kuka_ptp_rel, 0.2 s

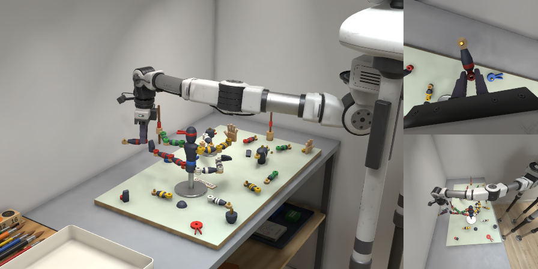R joints -33 94 99 38 82 85 -41, 931 178 132, 4 3 -100, 58 -81 -1, 18. Torso joints 668. Base. Camera -317 1373 866, 59 -71 -38, -77 -64 1

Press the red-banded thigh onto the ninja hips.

PTP_REL {A1 0.60, A2 0.61, A3 -0.96, A4 4.14, A5 -0.21, A6 0.24, A7 11.82}
GRIP(0.0)
